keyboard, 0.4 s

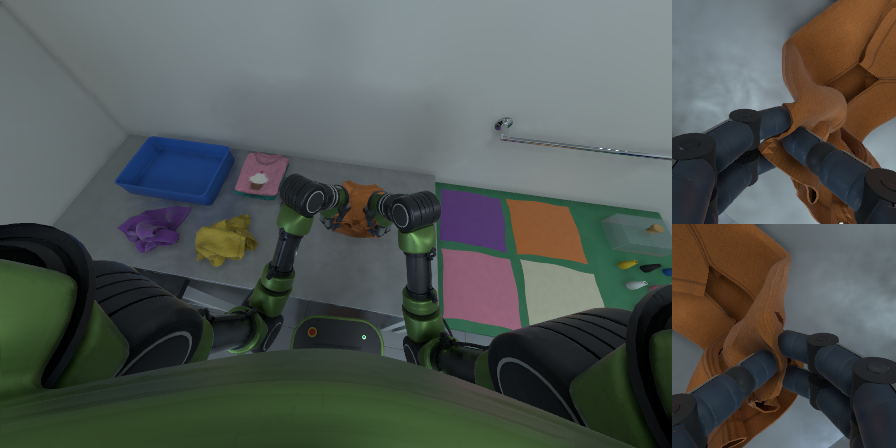R 112 621 319, -5 100 7, 53 8 -84, 0, tips 0 -13 146, 12 5 147, -12 4 146. L 1 621 338, 7 100 5, 79 -9 61, 0, tips 0 8 145, 12 -5 147, -12 -4 146. Base. Head 5 62. Camera 784, 0 88 47, 100 0 0

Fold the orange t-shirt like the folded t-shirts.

R> d10 r11 w50 e2 L> d10 r12 w50 q2
